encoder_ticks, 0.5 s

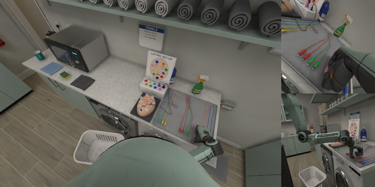R joints 60 6 88 30 -68 -52, 425 -379 17, 4 0 -100, 97 -23 4, 16, tips 22 31 129, 23 81 131, 8 52 90, -13 48 79. Torso joints 839. Base. Camera 104 8 911, 60 7 -80, 11 -99 0
2733,2121,3047,2392,1271,1460,16,22,31,129,23,81,131,8,52,90,-13,48,79,839,0,0,2048

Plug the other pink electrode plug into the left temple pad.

2733,2122,3029,2396,1287,1450,16,22,32,129,23,80,131,8,52,89,-13,48,79,839,0,0,2048
